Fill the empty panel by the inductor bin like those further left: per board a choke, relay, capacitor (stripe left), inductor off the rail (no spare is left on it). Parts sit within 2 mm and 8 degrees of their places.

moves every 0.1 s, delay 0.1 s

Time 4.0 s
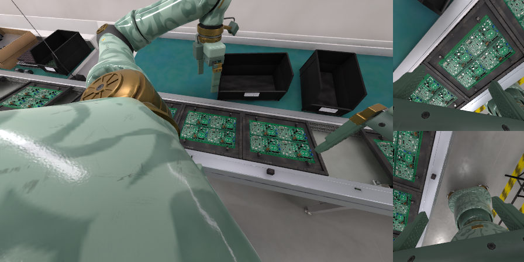C553 R557551263500600499535499406110e576494193 L506567355500600500535500406110e439538357 E570553

hold
E492501
E470502
E439504
E406506
E378508
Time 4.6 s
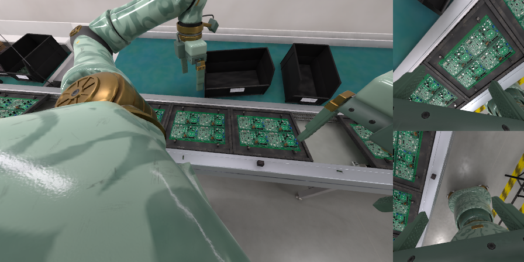C553 R551551272500600499549499413110e581494206 L487567355500600500549500413110e420538346 E561553

E359509
E352509
E356509
E371508
E397506
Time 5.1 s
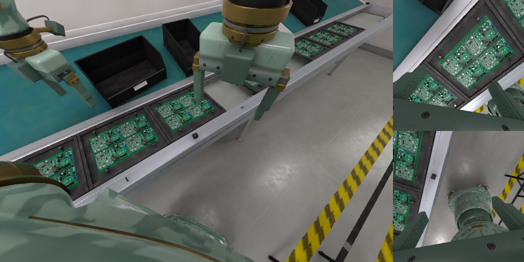C556 R508550298501600499595499470110e575493270 L405566314500600500595500470110e363537263 E518556

E431504
hold
hold
hold
hold
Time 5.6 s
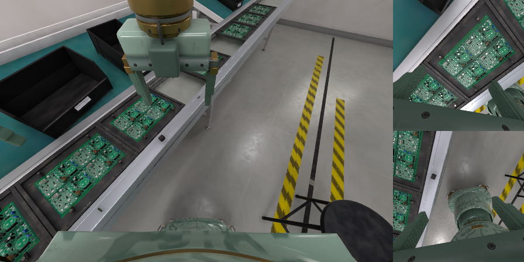C557 R488550298501600500600499501110e560492292 L385566283500600500600500500110e359537221 E500557

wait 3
R500500499
R499500498499501501500
R498499496498502503500e503500500 L500499499
R496499494496504505500e504500500
R494499491494506506500e505502501
R491498489492508508500e506502501
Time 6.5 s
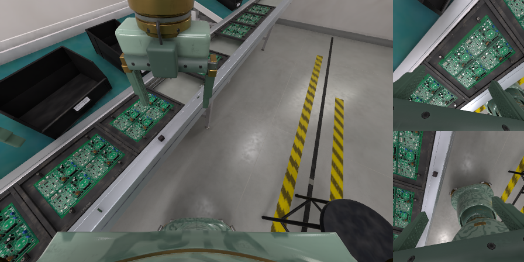C557 R487550297497600497600503497110e561493292 L384566282500600500600500500110e359537220 E500557

R489496488490510510500e509501500
R487493485488512512500e511503501
R484490483486514513500e513504501
R482486483483517515500e514503500
R481482483480520515500e516505501
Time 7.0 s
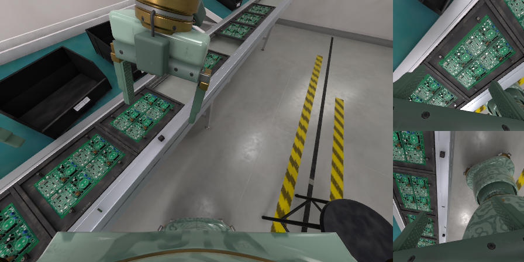C557 R479546289472593478593521471110e568494293 L384566282500600500600500500110e359537220 E500557

R479475485476523516500e518505500
R479470488473525517500e518506500
R479464493469527517500e520508500
R480457500465529517500e521508499
R483453509461532516500e520509499
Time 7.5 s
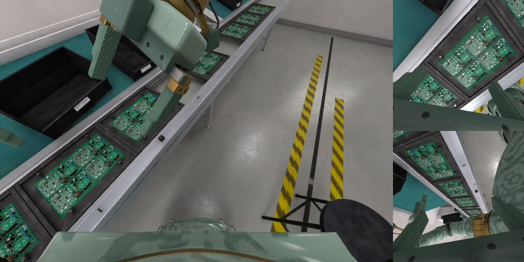C557 R469533283437567461566520427110e575496292 L384566282500600500600500500110e359537220 E500557

R487451519457533515500e524510498
R494452529455533515500e523510497
R501455541451535515500e524511496
R509462551448535514500e523510495
R518471559446535514500
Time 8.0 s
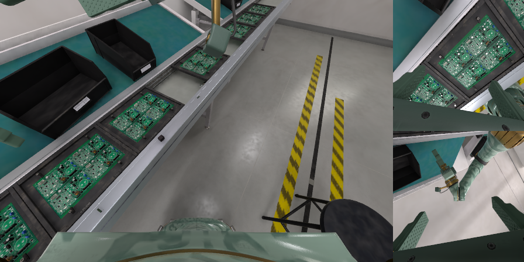C557 R463508295404518479512459410110e587500291 L384565282500600500600500500110e359537220 E500557

R527484564445535515500
R536499566444535515500
R544513563444534514500
R551526556444535514500e522513491
R556538546446535513500
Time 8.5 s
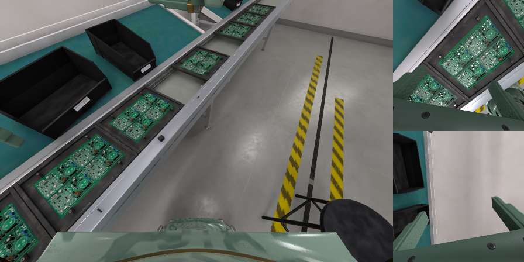C557 R479503329407501537495400492110e599505286 L384566282500600500600500500110e359537220 E500557

R559549535448534512500
R562556522450535510500e519510488
R561558507453534508500e518512490
R559559494456533506500e518509489
R557558483458531504500e516507487
